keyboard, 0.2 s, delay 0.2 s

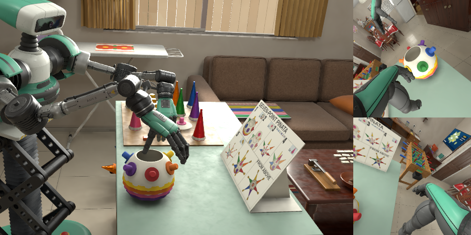R 1 527 1023, 1 100 0, 97 -1 -23, 96, tips 15 -12 123, 21 106 124, 4 106 125, -13 107 122, -28 104 102. L -19 636 1393, 0 100 0, -11 0 99, 55, tips 15 -11 124, 24 -82 126, 7 -81 125, -10 -40 62, -22 -39 58. Base. Camera 801, 3 37 93, 100 -7 0

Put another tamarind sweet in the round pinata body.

L> d10 f10 w51 e2 x1 ring 0 -1 1
